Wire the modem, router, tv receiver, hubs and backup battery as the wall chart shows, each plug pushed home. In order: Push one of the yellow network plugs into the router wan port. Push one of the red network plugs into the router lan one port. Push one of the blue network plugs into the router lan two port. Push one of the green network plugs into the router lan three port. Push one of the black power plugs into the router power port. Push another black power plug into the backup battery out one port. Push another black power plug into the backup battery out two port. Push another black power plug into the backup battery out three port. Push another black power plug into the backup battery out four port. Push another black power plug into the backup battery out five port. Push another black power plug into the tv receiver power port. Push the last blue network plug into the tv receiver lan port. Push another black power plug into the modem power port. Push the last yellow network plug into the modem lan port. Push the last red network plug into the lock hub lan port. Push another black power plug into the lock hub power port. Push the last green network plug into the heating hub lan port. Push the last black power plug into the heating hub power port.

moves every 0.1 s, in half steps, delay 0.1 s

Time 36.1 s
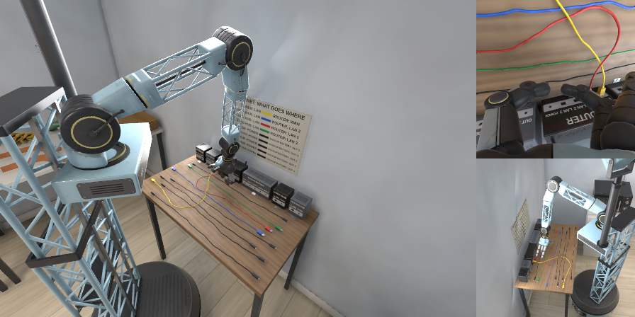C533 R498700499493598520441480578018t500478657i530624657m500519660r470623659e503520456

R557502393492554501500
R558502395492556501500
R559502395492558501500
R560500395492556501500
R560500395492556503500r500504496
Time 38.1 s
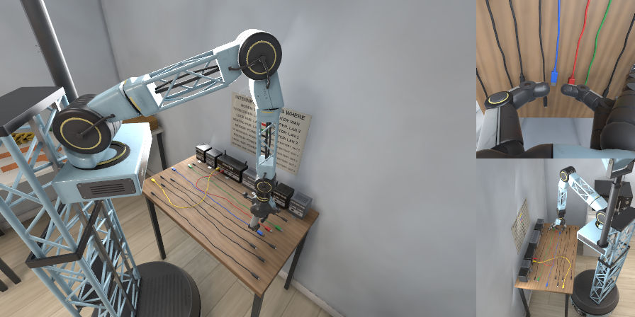C533 R542701421503600504563495577018t500478658i530624657m500520660r470622659e519518413

R489538515496508502500
R487554517494510504500
R491558515494510504500
R495550506496506502500
R500534502498502500500
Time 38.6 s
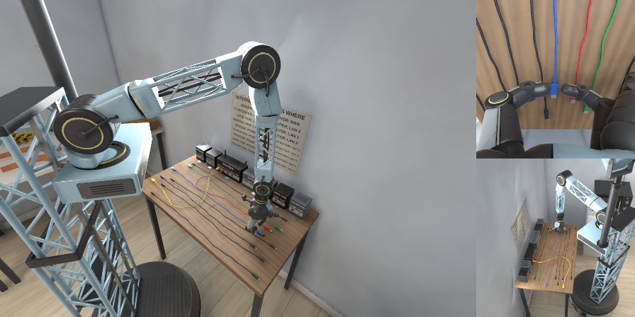C533 R540712424500600501569499573018t500478658i530624657m500520660r470622659e521529422

R500516500
hold
hold
Rt500502500m500498500r500503498
Rt500505500m500495500
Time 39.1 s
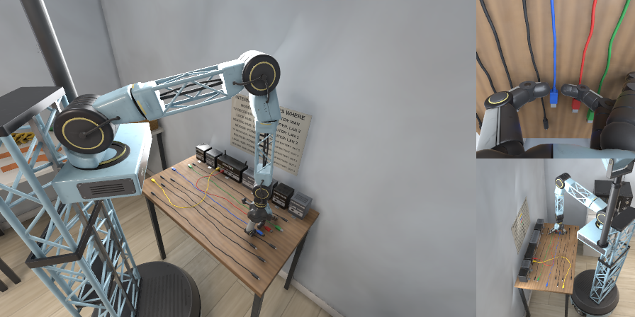C533 R540715424500600500569500572018t500478658i530624657m500520660r470622659e522531423

hold
Rt500504500m500495500
Rt500504500m500495500
Rm500495500
Rt500504500m500495500
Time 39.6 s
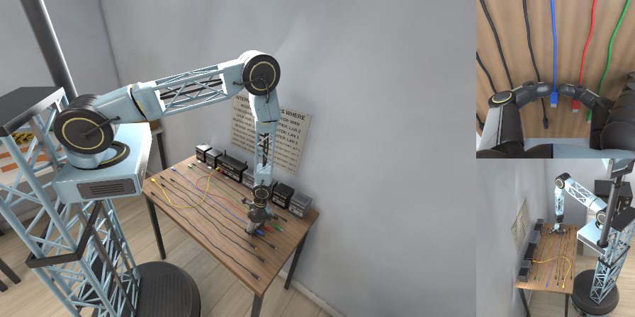C533 R540715424501600500569500572007t500483658i530624657m500514660r470624657e522531423

Rt500504500m500495500
Rt500504500m500496500
Rt500504500
Rt500500499
Rt500501498i500498502m500496497r500497502
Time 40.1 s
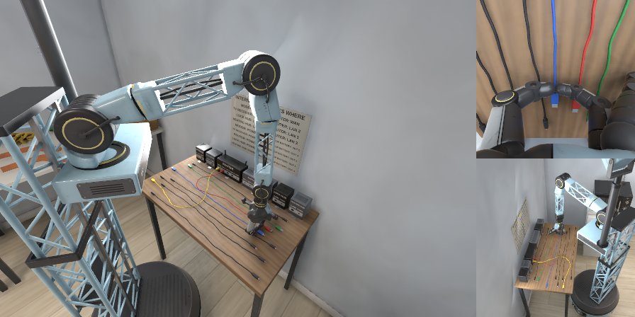C533 R540715424501600500569500572000t500487659i530624657m500509661r470625657e522531423

Rt500503497i500493506m500493495r500493506
Rt500504497m500492495r500493506
Ri500493506r500492506
Rt500503499i500492506m500494497r500492506
Rt500502499i500492506m500496498r500492506
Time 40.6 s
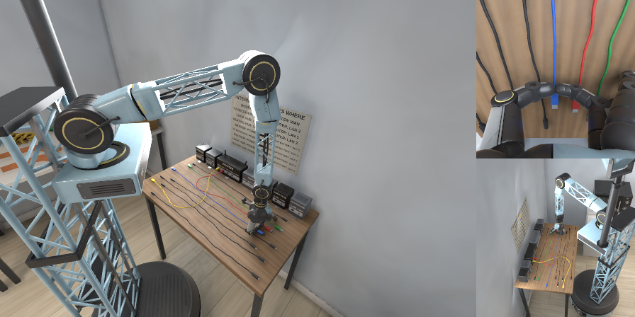C533 R540715424501600500569500572000t500487657i530618663m500508660r470617663e522531423

Ri500495503r500492505
Ri500495503m500495497r500492505
R498498498t500503498i500494504m500494496r500492505
R498480498498498502500t500504498i500492505m500493496r500492505
R498456500498494502500i500492505r500492505
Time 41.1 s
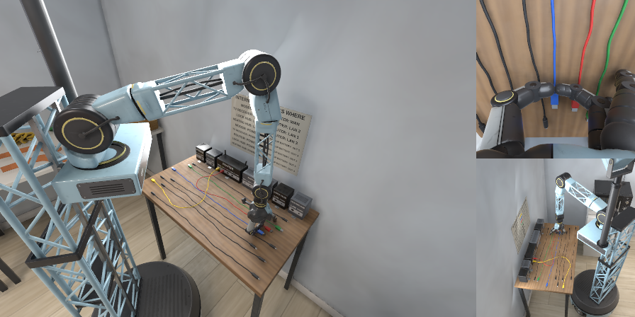C533 R540714424501600501569499572000t500487658i530611668m500508660r470609669e521530422

R497422506500484502500t500503499i500492505m500495497r500492505
R493398511502472500500t500502499i500495502m500496498r500495503
R480390528502464500500i500498501r500499500
R466400547502460502500m500495497r500502499
R450428574502456504500t500503499i500499500m500494497r500501499
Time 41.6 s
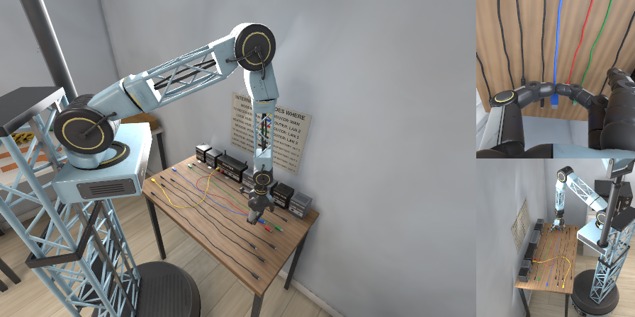C533 R538694427501600502554498584000t500487658i530601673m500508660r470600674e514511422

R437456592502454504500t500503498i500496502m500494496r500497501
R430476600500450504500t500504498i500495502m500493496r500495502
R428486602502448502500i500495502m500492495r500495502
R428494602502448504500i500496502r500497502
R430496600502448504500t500505498r500497502
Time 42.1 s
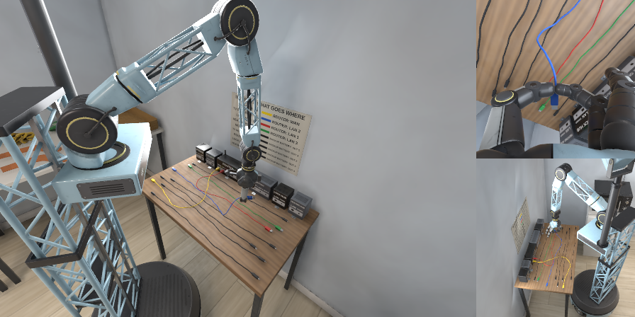C533 R519682453498600503509497600000t500487658i530597675m500508660r470597675e500499440

R430498602502448504500e456500578
R428502602502448504500
R430510602502450504500
R432518600502450504500
R434532596502452504500
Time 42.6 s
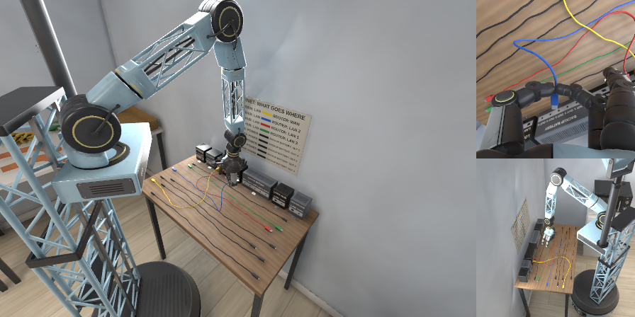C533 R501683480493600503462495592000t500487658i530595676m500508660r470595676e489502460

R437548591502454502500
R443566585500458502500
R452578580500460502500
R470578577502466502500
R490566575502474502500
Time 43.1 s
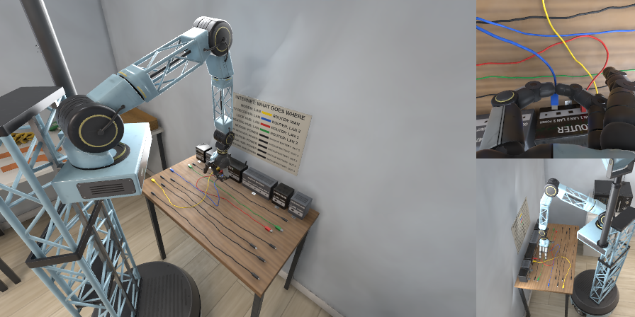C533 R487697501490600500431494572000t500487658i530595676m500508660r470595676e483515477

R511540561502486500500
R520518545
R516504523
Rt500503498i500499500m500494496
Rt500502499i500503499m500496497r500504498
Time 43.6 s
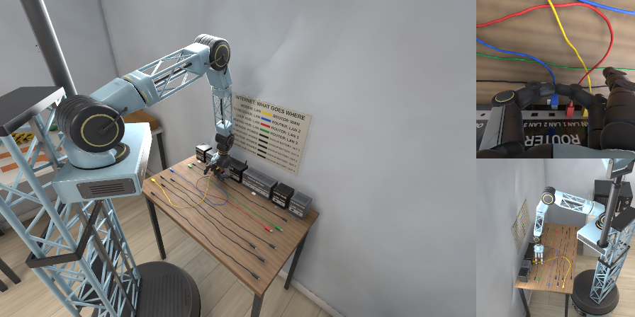C533 R488707515490599499423493563000t500487658i530595676m500508660r470595676e482528483

R500500498500500500500i500507497r500507496
Ri500509496r500509495
Ri500507496r500508496
Ri500505497r500506497
R500498500
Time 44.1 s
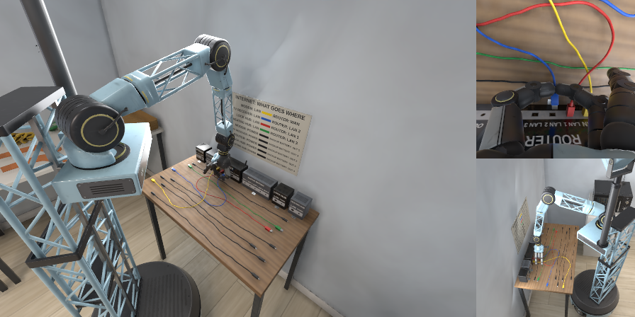C533 R488707515490599499423493563000t500487658i530603673m500508660r470603672e482528483

Ri500503498
hold
R502500502
R513500509t500501500i500502499m500496498r500503498
R524502518500502500500i500503499
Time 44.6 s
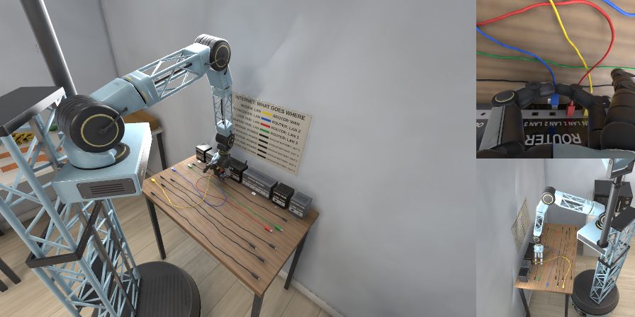C533 R489707516490599499423493563000t500487658i530607670m500508660r470606670e482528483

R522504518r500503498
R513506511t500501499i500501499r500502499e502510502
R504504506509500509500i500502499e536510471
R500500502518500519500
R506498500522500524500i500500499e595522410
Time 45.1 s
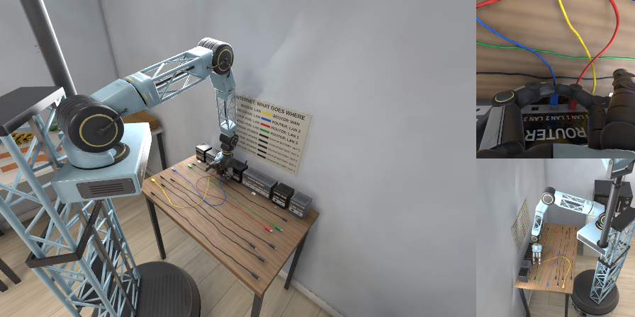C533 R492708519486599503424487564000t500486658i530611668m500508660r470610668e486530481

R504496502i500504497
R500496506498500498500e493496507
R499496508487500483500i500499500e437482561
R499496508482500477500i500499500e410480582
R502496504493500491500e461488533
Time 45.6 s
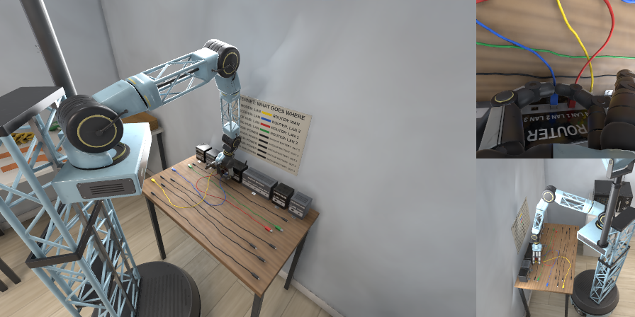C533 R492707519484599504424485563000t500486658i530613667m500508660r470610668e491531476

R502498502509500509500i500499501
R508500495518500521500e584522423
R506500498516500519500
R500500502502500500500
R498498504489500485500e441482557
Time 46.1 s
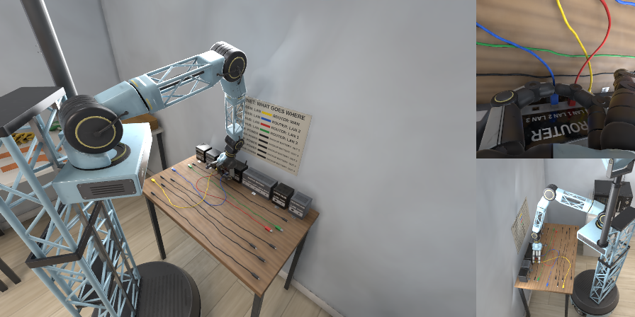C533 R492707519478597509425477563000t500486658i530611668m500508660r470610668e496532472

R497498506480500478500e407478586
R500498504484500481500
hold
R504498500498500496500
hold
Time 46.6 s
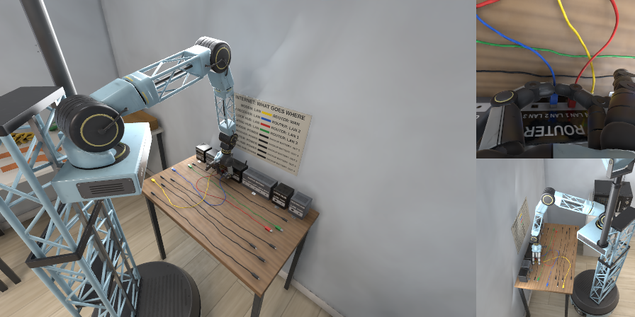C533 R492707519489599500424492564000t500486658i530611668m500508660r470610668e483529484

hold
R502500502504498500500
R502498502508496501500t500504498m500494496
R504498504503494494500t500505497i500497502m500492495r500495503
R504498506499494486500i500494503r500493504
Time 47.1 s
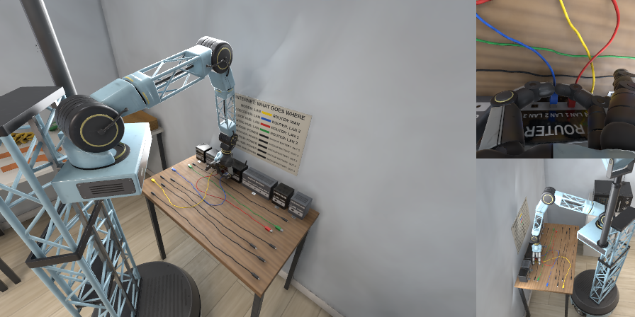C533 R492707519490600502422491562000t500486658i530610668m500508660r470609669e483529483

R503498510505492488500i500493504r500492505
R507498509514492495500i500493504r500492504
R510500503518494504500t500506497i500492504r500493503
R508500505521494512500
R509498509521496514500i500495502r500496502
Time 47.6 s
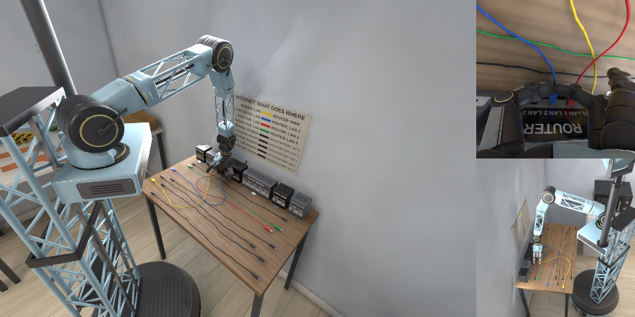C533 R493707520493599510419488557000t500486658i530600674m500507660r470598675e485528481

R513496511515498511500i500496502
R511496513509500507500
R509498515
R511500515
hold
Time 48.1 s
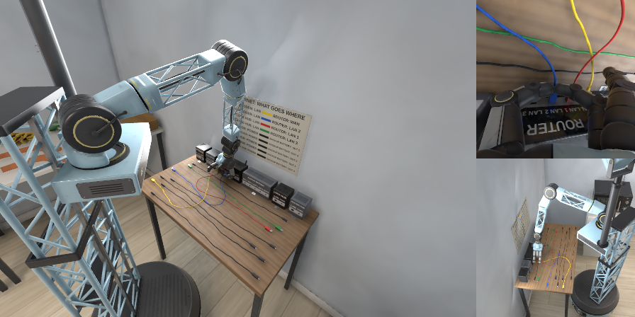C533 R494707522486597518420478555000t500486658i530595676m500508660r470595676e499532468

R507498509
hold
hold
R500498500t500505497i500501499m500493496r500501499
R493494493t500501498i500511494m500499498r500511494
R487482485t500495499i500520489m500508499r500517491
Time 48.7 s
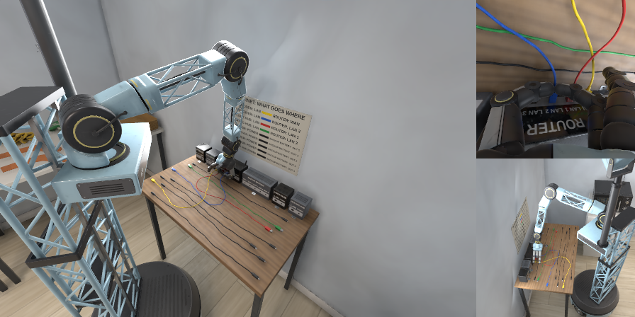C533 R494707522486597519420478555000t500486658i530595676m500508660r470595676e500532467

R481468484500498500500t500492500i500521487m500512500r500523486
R464464499500488498500t500493500i500516489m500512501r500519487
R445474517498476498500i500512490m500507501r500513489e455470538
R425484538494460497500i500509493r500508493e433480564
R412490551492448495500e420490577
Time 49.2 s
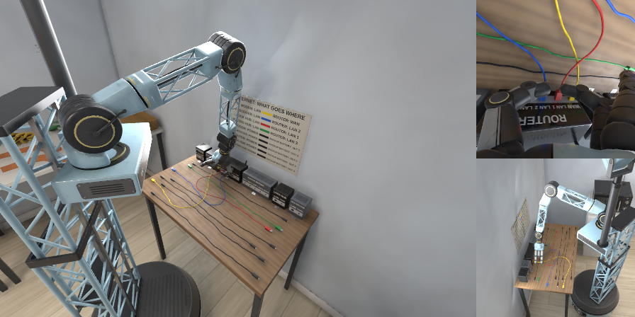C533 R486701521485597517415479548017t500479658i530619662m500519660r470621660e495524470

R410496556493440493500e412496581
R412500555493436493500e410502578
R414502555495434492500e410506572
R414502553495436490500e407506566
R412500555497436490500e407506560
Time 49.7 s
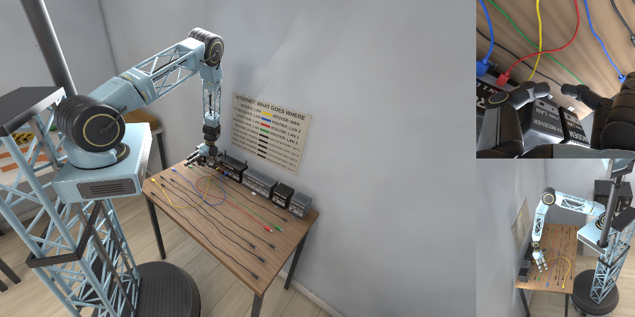C533 R463700535486599504401486497018t500478658i530625657m500520660r470625656e473524489

R412500555499436490500e406508556
R416500553499444490500e414508547
R422502549499452492500e423510539
R439502537501466494500
R458500526502480496500
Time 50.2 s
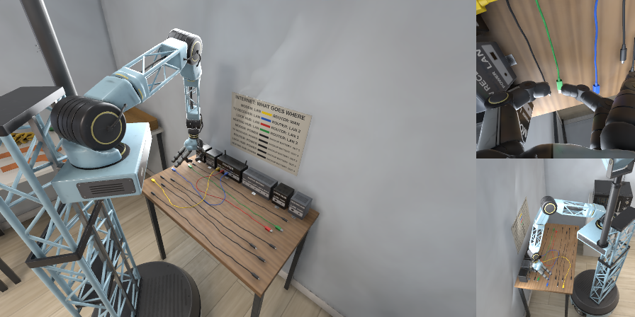C533 R439701550495600496418494443018t500478658i530625657m500520660r470625656e447527504

R479498512500490498500
R494500504500496500500
R502500500
hold
hold
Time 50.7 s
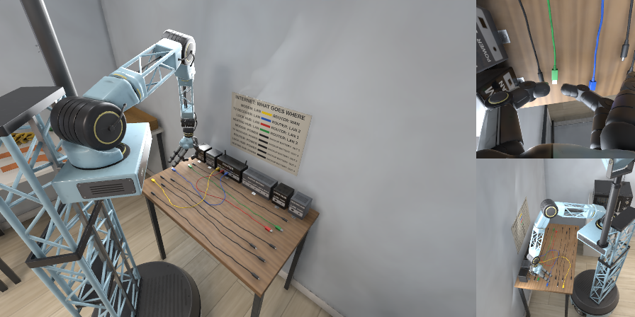C533 R435701552496600496422495438018t500478658i530625657m500520660r470625656e445527505

hold
R500500500
hold
R502502498
R507518489
R514536479500498502500
R516552477498496504500
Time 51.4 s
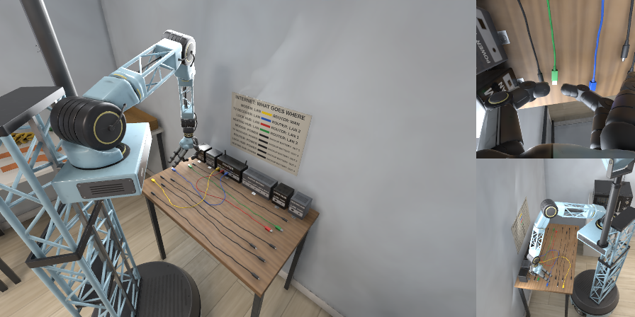C533 R435702551496600496422495438018t500478658i530625657m500520660r470625656e445528505

R514558481498496502500
R507550489
R502534496
R500516500
hold
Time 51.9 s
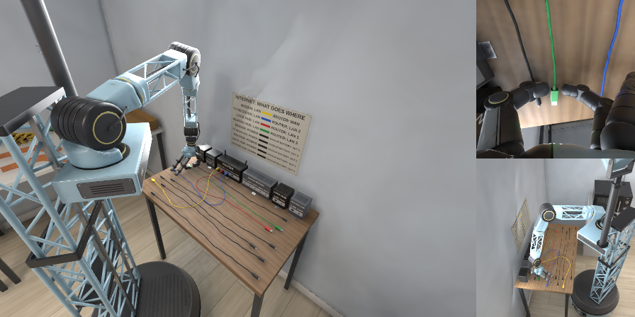C533 R438715547495600495423493436018t500478658i530625657m500520660r470625656e449539506

hold
Rt500503500m500498500
Rt500506500m500495500
hold
Rm500495500
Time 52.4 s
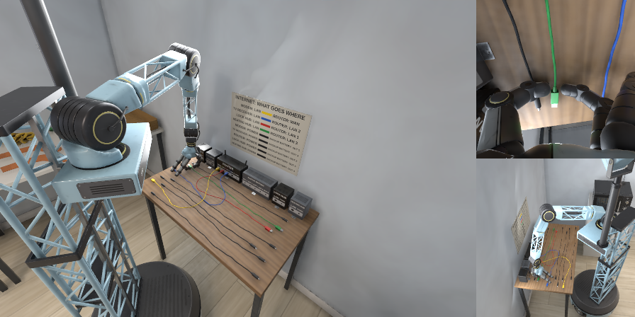C533 R438715547495600495423493436015t500480658i530625657m500518660r470625656e449539506

Rt500503500m500495500
Rt500503500m500495500
Rt500504500m500495500
Rt500504500m500495500
Rt500504500m500495500
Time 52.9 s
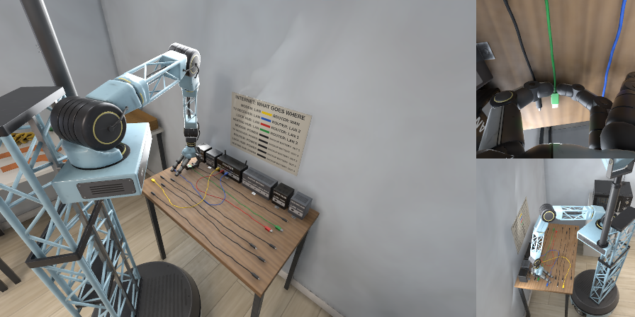C533 R438715547495600495423493436002t500485658i530625657m500511660r470625656e449539506

Rt500500499m500498500
Rt500502499i500499501m500496498r500498502
Rt500504497i500496503m500494496r500494506
Rt500504498i500494505r500493506
Ri500494505r500493506
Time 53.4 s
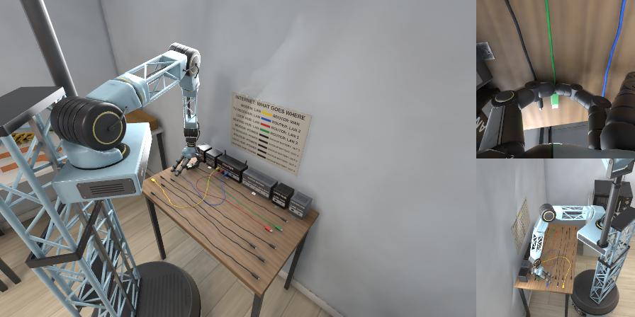C533 R438715547495600495423493436000t500487658i530622659m500508660r470622659e449539506

Ri500492506m500494497r500492506
Rt500502499i500492506m500496498r500492506
Ri500493505
R500496498i500494504r500495503
R500480498i500495503
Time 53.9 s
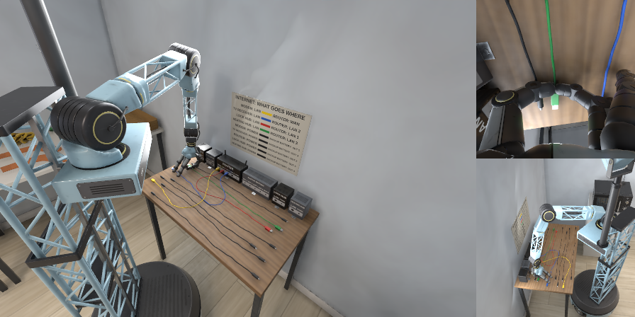C533 R438715547495600495423493436000t500487658i530613666m500508660r470612667e449539506

R502458500500504502500
R504428498498516502500i500498501r500498501
R509404491496530502500i500498501r500498501e508416471
R520394480494540502500e515406461
R535398467494546504500t500503498i500498501m500495497r500497502e532412449
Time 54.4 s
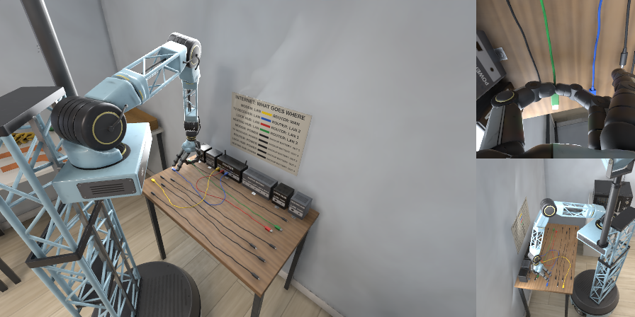C533 R439698546493600495415492449000t500487658i530607670m500508660r470608669e451522500

R560422447495550506500i500495503m500494497r500495503e553428441
R576448429495552506500t500504498i500493504m500493496r500492504
R586470421495554508500i500492504r500492504
R588484418495556508500t500505497i500493503m500492495r500493504
R590498418497556508500i500495502r500495503
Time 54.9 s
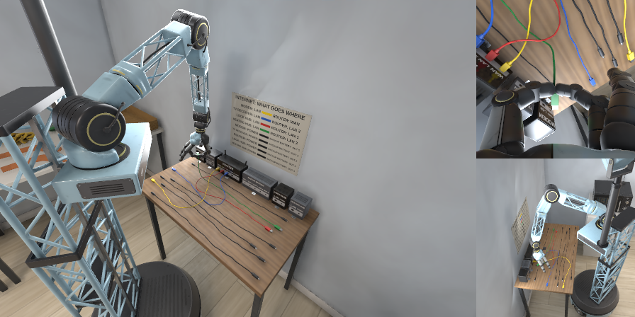C533 R454683533487599496402486488000t500487658i530601673m500508660r470600673e464509488

R586514419497556508500i500497502
R580536425497554508500i500498501
R576558429499552508500
R571574438501548508500
R568580446500544506500
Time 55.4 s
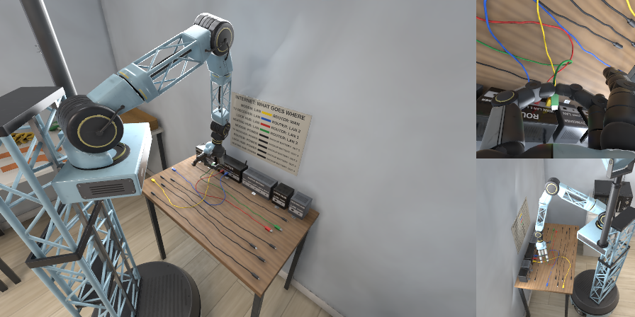C533 R476689513479598502410479538000t500487658i530595676m500508660r470596676e487513471

R565574467500534504500
R563560491502526502500e546562474
R551536512502514502500
R536518521
R518504519
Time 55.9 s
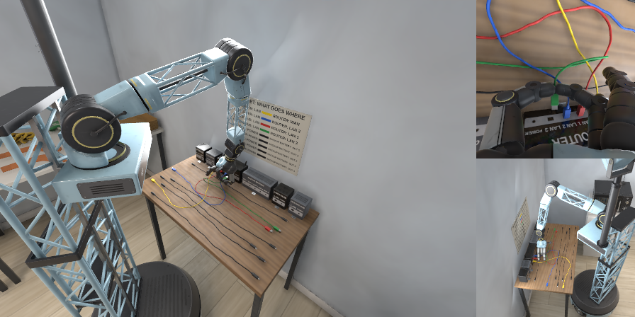C533 R494707507476597510425475562000t500487658i530595676m500508660r470596676e503531462

R505500508500500498500t500503498m500494497r500499500
Rt500502499i500503499m500496498r500503498
Ri500507497r500507496
Ri500509496r500509496
Ri500508496r500508496
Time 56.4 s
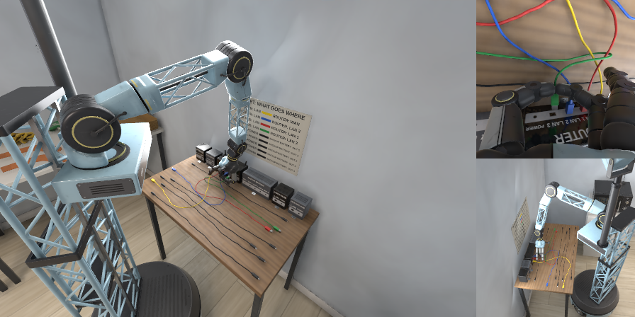C533 R496707509477597510425476562000t500487658i530599674m500508660r470599674e503531463

hold
Ri500504498r500503498
hold
hold
R513502509i500501499m500497498r500502499
R524502518i500502498r500503498
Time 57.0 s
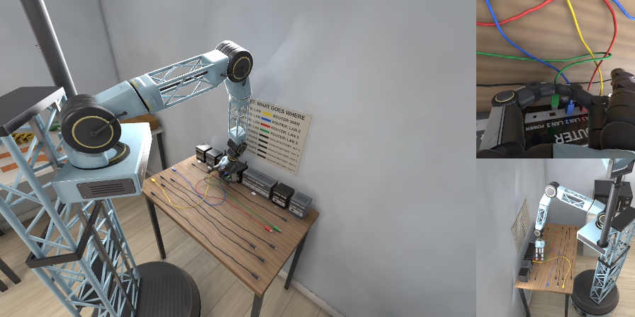C533 R496707509477597510425476562000t500487658i530607670m500508660r470606670e503531463

R519504516
R509506511502500502500i500503498
R502506506509500511500e533524461
R504500502518500521500e562540421
R506496501522500524500e566544406
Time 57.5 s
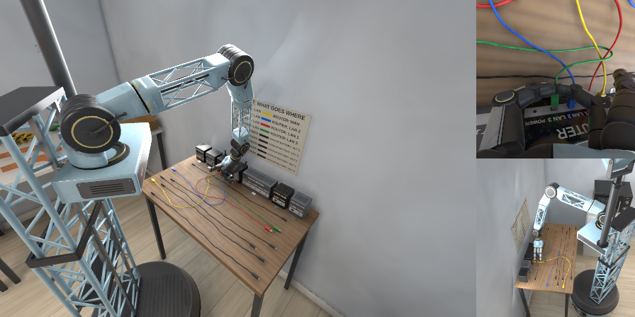C533 R499708512472595513426470561000t500487658i530610668m500508660r470609668e509537456

R504494504509500509500
R501496508491500489500e469478543
R497498510480500476500e435458588
R500498506484500479500
hold
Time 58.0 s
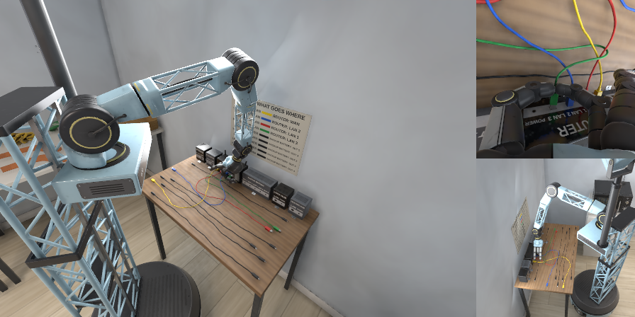C533 R499708513474596511426473561000t500487658i530610668m500508660r470609668e504534462

R504498502
hold
Rm500496498r500501500
R502500504504500500500t500504498i500498501m500493497r500499501
R502498504508498501500t500505497i500493504m500492495r500493504
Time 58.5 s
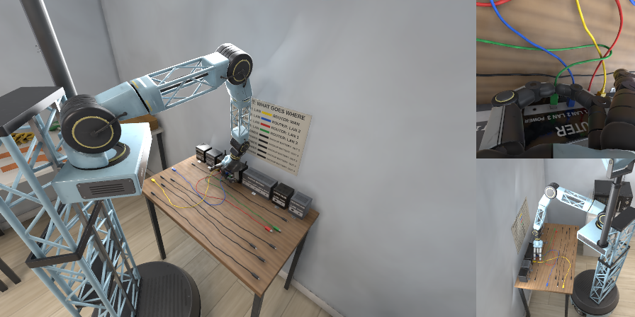C533 R499707513476597510425475561000t500487658i530610668m500508660r470610668e504534463

R504498504506498498500i500492505
R504498506501496488500i500492505r500492505
R503500510503496484500i500492504r500492504
R507498511509494487500
R511498509514494495500i500495502m500492496
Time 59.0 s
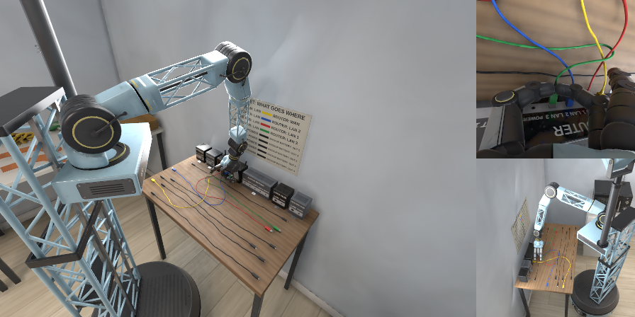C533 R499708514483598513422478558000t500487658i530600674m500508660r470600674e502532464

R513498511516496499500i500496502r500496502
R513498515512498501500
R509498513506498503500
R511496513
R511498515
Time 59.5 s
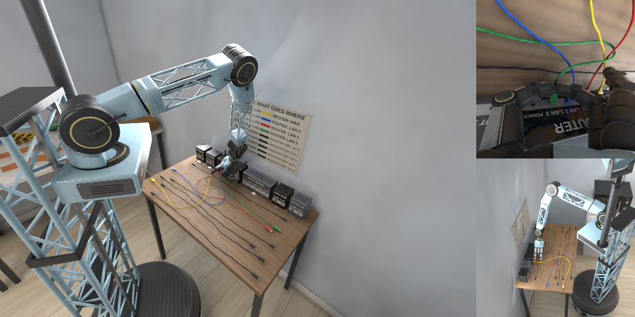C533 R500707515482596521421473554000t500486658i530595676m500508660r470595676e508534456

R511498515
hold
R507498507
hold
hold
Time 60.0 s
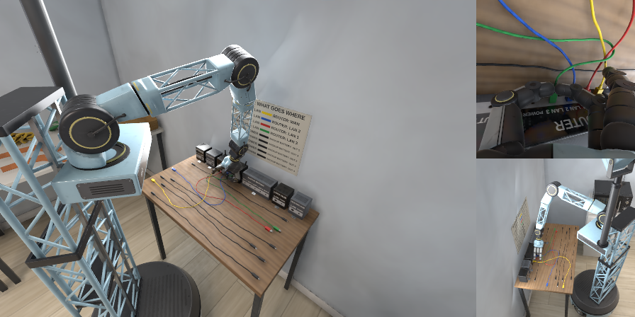C533 R501707515482596521421473554000t500486658i530595676m500508660r470595676e508534456

R502498502t500504497i500505498m500495496r500504498
R496498494t500498498i500516491m500503498r500517491
R487486485t500493499i500524485m500510500r500521488
R480470476t500492500i500521486m500512501r500520487
R457464471500490498500t500493500i500515489r500513490
R426470474498474498500t500496500i500509493r500511491
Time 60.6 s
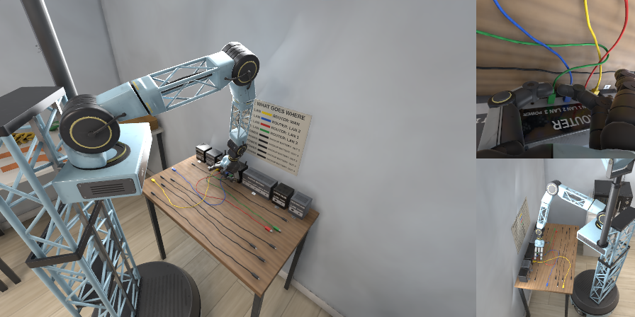C533 R498703512482596522420473554013t500480658i530617663m500517660r470616664e507528454

R396480480496460496500i500506495m500501500
R382490486494450495500
R381496488493444493500
R383500490493442493500
R391500491493444493500
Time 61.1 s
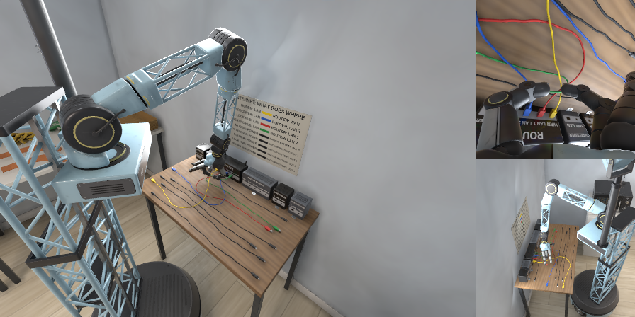C533 R473700507480597512405478522018t500478657i530625657m500520660r470625657e495521468

R399500492495446492500
R405500492497448492500
R409500491497452492500
R411500493497454492500
R415500493499454492500
